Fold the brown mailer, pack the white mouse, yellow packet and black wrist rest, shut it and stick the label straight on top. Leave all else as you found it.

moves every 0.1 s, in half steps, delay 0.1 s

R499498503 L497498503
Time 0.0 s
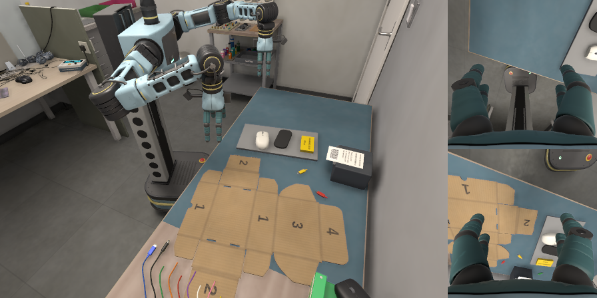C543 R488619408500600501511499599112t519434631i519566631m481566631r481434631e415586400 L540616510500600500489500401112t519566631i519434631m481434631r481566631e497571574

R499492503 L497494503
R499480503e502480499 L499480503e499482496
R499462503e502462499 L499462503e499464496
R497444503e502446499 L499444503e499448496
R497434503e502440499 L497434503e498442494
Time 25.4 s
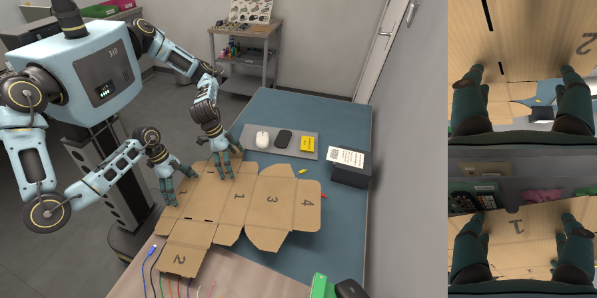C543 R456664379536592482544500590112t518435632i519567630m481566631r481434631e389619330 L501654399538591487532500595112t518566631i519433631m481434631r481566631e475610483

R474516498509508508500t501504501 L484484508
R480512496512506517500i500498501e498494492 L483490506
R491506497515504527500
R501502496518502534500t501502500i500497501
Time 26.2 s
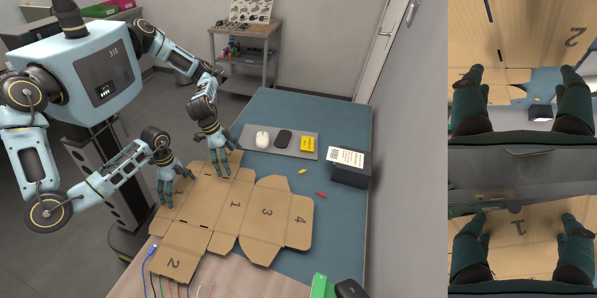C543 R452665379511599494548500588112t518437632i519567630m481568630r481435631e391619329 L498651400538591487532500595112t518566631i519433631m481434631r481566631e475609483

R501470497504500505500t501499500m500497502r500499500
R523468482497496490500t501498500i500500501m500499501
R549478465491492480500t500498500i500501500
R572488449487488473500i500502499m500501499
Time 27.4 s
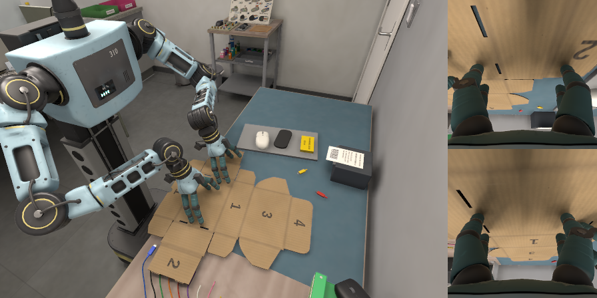C543 R477661361537592486535500594112t519434632i519566631m481566631r481433631e395613325 L498661400538591486535500594112t518566631i519433631m481434631r481566631e473612484

Rt499500499
R500504500499500498500 L499506503i500501500
R500504500 Lt501500500
hold
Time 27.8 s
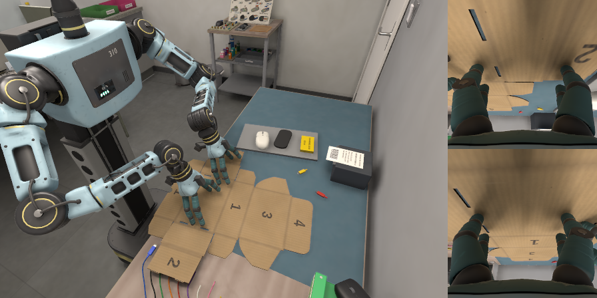C543 R478663361538591486535500594112t519433631i519567631m481566631r481433631e394613325 L497662400538591486535500594112t518566631i519433631m481434631r481566631e473612484

hold
R484504509t500501501 L482506510
R468504519500498500500i500499501 L464506520500498500500t502500500
R454504526 L451506529t502499500i500502501
R447504532 L446506535
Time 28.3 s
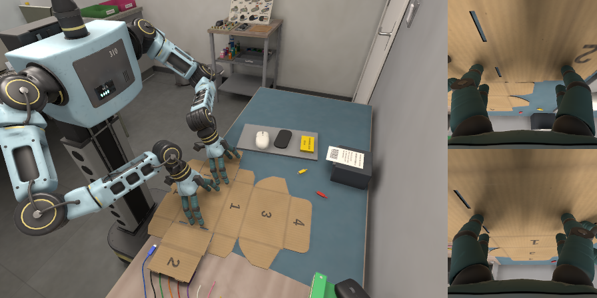C543 R476663362538591486535500594112t518433631i519567631m481566631r481433631e393613325 L496662401538591486535500594112t518567631i519433631m481434631r481566631e472613485

R452504541 L451506543
R462504552 L464506552i500503501
R481504563500502500500t502502500 L485506562500502500500
R498504570i500498500 L504506568
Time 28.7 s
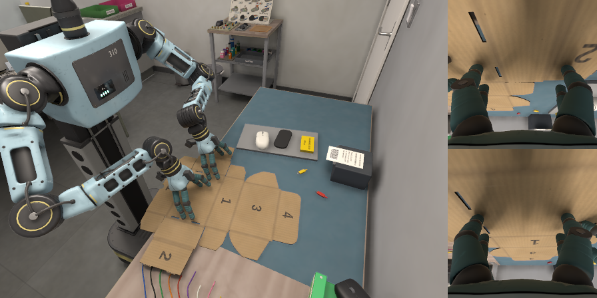C543 R469663367539591486534500594112t518433631i519567631m481566631r481433631e390615325 L488662407538591486534500594112t518567631i519433631m481434631r481566631e470614491

R510504570501504502500 L518506568500504500500i500504501e502476569
R518504568501504502500t501503501 L525506563t502499501
R520504561500504500500 L528506558500504500500i500504502
R519504553500504500500t501503502i500498501 L528506552i500504502
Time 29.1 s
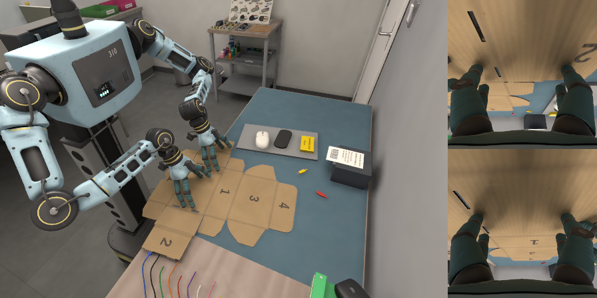C543 R469663377538591486535500594112t519433630i519566631m481566631r481433631e396619332 L488662416538591486536500593112t519566631i519433630m481434631r481566631e470611501

R514504535 L518506536i500504502
R507504521 L511506522i500505502
R503504510t500504502 Lt500499500
L504506505498500501500
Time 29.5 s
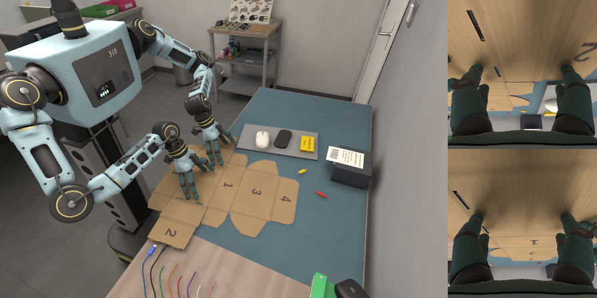C543 R472663385538591485537500593112t519433631i519566631m481566631r481433631e400621337 L492662423538591485537499593112t519566631i519433631m481434631r481566631e470608508

Ri500499501 Li500506502
hold
Rt500505502 L501506504
hold
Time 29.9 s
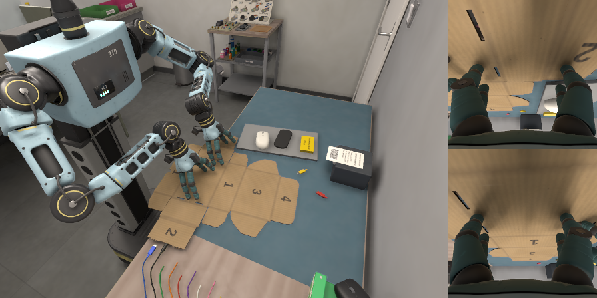C543 R472662385538591485537500593112t519433631i519566632m481566631r481433631e401621337 L492662423538591485537500593112t519566631i519433631m481434631r481566631e470608508

R499496503t500513500i500490500m500489500r500511500 L501496504t500489500i500513501m500511500r500489500
R499476503i500488500m500487500r500513500 L501476504t500487500m500512500r500488500
R503462495506504500500m500488500 L497466499501500502500t500487500i500513500m500511499r500489499
R508462480518512503500i500491499m500496500r500509499 L487470487501494504500t500496501i500504501m500503501r500497501
R514472466529522505500t500504500i500497500m500495500r500504500 L478484478500490506500t500487501i500519501m500519501r500481501
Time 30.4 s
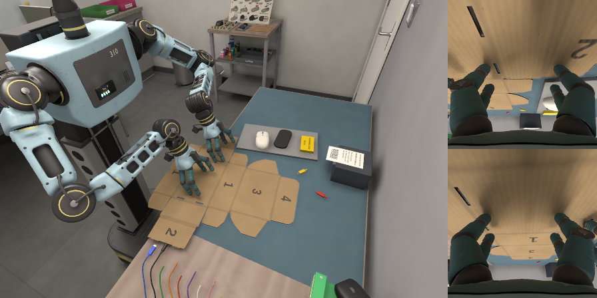C543 R472660385537592485538499593094t519445631i519555632m481555631r481445632e401621337 L493660424537592485537500593092t519554631i519445632m481445631r481555631e470607508

R520480458536526507500t500504500i500497500r500503500 L474494473501486508500t500498500i500502500m500503500r500497500
R521484455538528506500t500508501i500490501m500487501r500511501 L474498473501486510500t500490500i500515500m500516500r500484500
R521486455539528508500t500502500i500498500m500498500r500501500 L474500473501486510500t500504499i500495498m500496498r500504498
R520488453539528508500t500506500i500492500m500491500r500509500 L474500473501486510500m500496499r500504499
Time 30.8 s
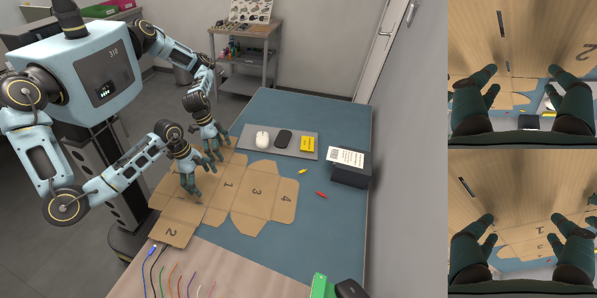C543 R475656379533595498550485585084t519450631i519550632m481549631r481451632e399619334 L489658420534593488531501595077t519547632i519454632m481454632r481546632e471609503

R519490454539528508500t500498499i500503499m500504499r500496499 L474502473501484510500i500493499
R518490452538528506500 L474502473501484510500
R518492452538528506500 L474502473499486511500
R517492450538528506500m500503500 L474500473499486511500
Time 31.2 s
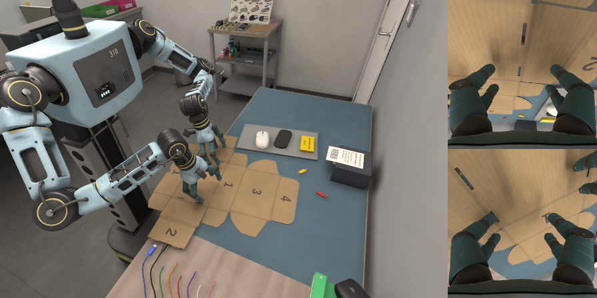C543 R479654372529595514564470571080t519452631i519548631m481547631r481453631e396619332 L485658415529595491522502598083t519550631i519451631m481451631r481549631e471612496

R515494451539528508500 L474500473499486511500
R515494451539528508500 L474502473501486510500
R513496451538528506500 L474502473501486510500
R514498453536528507500 L474502473501486510500
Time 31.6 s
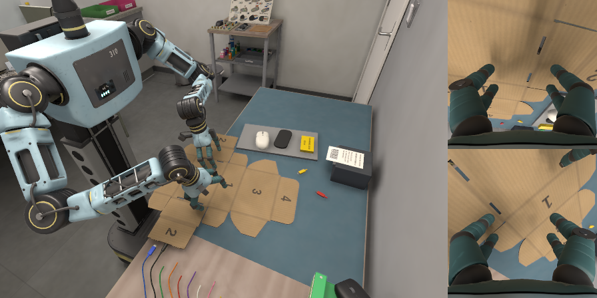C543 R482653364528591531576460551083t519450631i519549631m481550631r481450631e393618330 L481659411524597494514503599084t519550631i519450631m481451631r481550631e470615490

R512500454536528507500 L474500473501486510500
R512500454539528508500 L473500475501486510500
R512500452539528508500 L475502475499484511500
R510502453539528508500 L475502475499484509500
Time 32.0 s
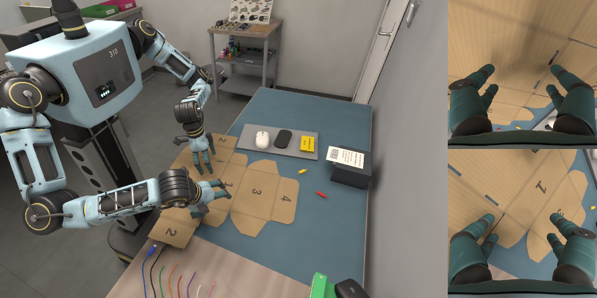C543 R484653356530584545584455529083t519450631i519549631m481550631r481450631e392619330 L477659406519598496505503600084t519550631i519450631m481451631r481550631e469616483

R508504453536528507500 L475502475501484508500
R507504456538528506500 L474500473501486508500
R507506456538528506500 L475500475501486510500
R507506456539528508500 L475500475499486511500
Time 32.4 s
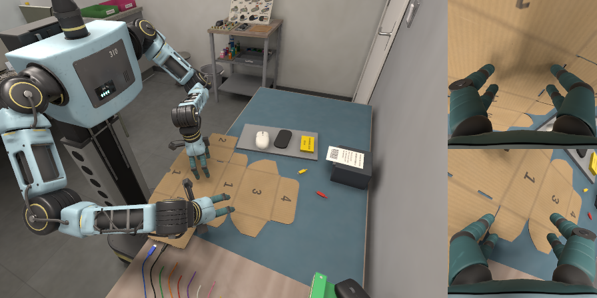C543 R486653348534574558589455504083t519450631i519549631m481550631r481450631e392619330 L473659401514599498496502600084t519550631i519450631m481451631r481550631e467618478

R507508458537528509500 L475502475499486511500
R506508460537528509500 L475502475499486511500
R504508461536528507500 L475502475501486510500
R502508461538528506500 L475500475501486510500
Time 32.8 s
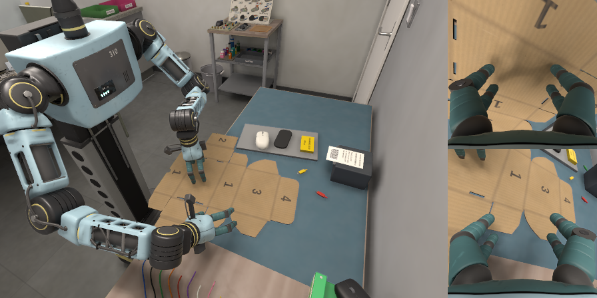C543 R488654341541561567590461480083t519450631i519550631m481550631r481450631e393619331 L468660397507600499488502599084t519550631i519450631m481451631r481550631e465619472

R503510463538528506500 L475500475501486510500
R503510463539528508500 L478504478499486509500
R501510466537528509500 L484512484
R500510468537528509500 L489518491499494503500
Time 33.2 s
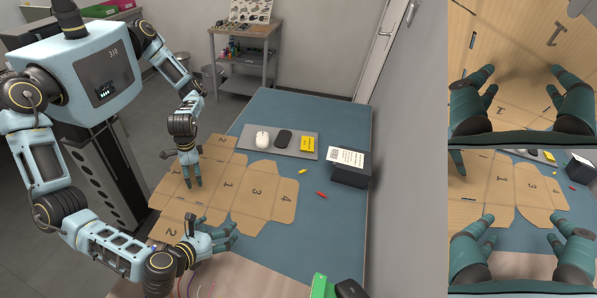C543 R489655334550548572587472458083t519450631i519550631m481550631r481450631e395620332 L464660392502600501479500598084t519550631i519450631m481451631r481550631e463620467

R500510468539528508500 L496524499
R501512470539528508500 L498520501
R501512470539530508500 L499514503
R499510477532526506500 L499506503496500495500
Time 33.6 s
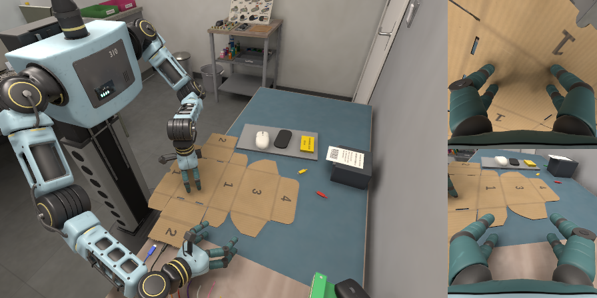C543 R489657329559534573580488440083t519450631i519550631m481550631r481450631e397620333 L463664391500600500477500597084t519550631i519450631m481451631r481550631e461621466

R499506485 L496504506491500484500
L494504506484500471500
R500500500503502501500 L490504508479500463500
L490506508476500459500
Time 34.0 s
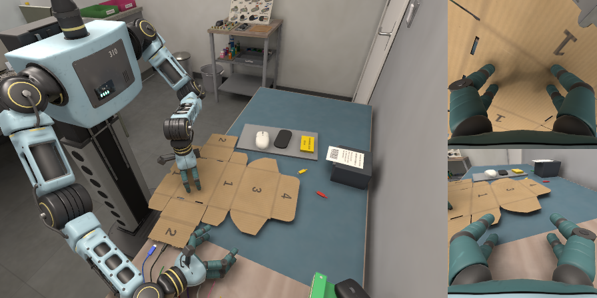C543 R489658325567526570573500431083t519450631i519550631m481550631r481450631e397620334 L463664391508600496477506597084t519550631i519450631m481450631r481550631e461622468

R499498503 L490506508477500457500t499499500
R504498513500498500500 L490508508478502459500
R516500541500494500500 L492506507479502463500r500501500e501504527
R528502567500490500500 L494506506482502470500
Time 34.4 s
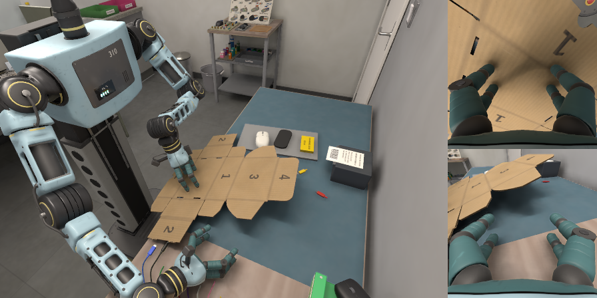C543 R489658325566526570573500431083t519450631i519550631m481550631r481450631e398620334 L462664391532594484481522596084t518550631i519450631m481450631r481550631e460623474

R534502584500488500500
R535502587498486501500 L499504503493500492500
R534502590500486500500 L501504502r500501501
R536502589500486500500 Lt501500500
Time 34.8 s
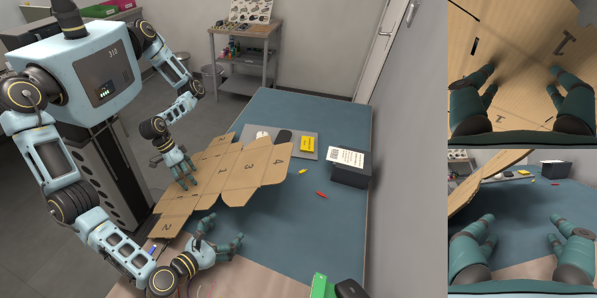C543 R494659337562526574577500436083t519450631i519550631m481550631r481450631e400622338 L461664392544587478485531594084t518550631i519450631m481450631r481550631e460624476

R536502589500488500500
R529500577499490498500
R518500549 Lm500499500
R507500523500496500500
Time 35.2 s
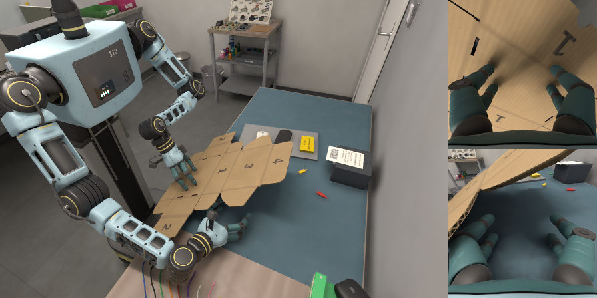C543 R500659352556526579581500442083t519450631i519550631m481550631r481450631e404623343 L461664392544587478485531594084t519550631i519450631m481450631r481550631e460624476

hold
hold
hold
L504504501506500513500
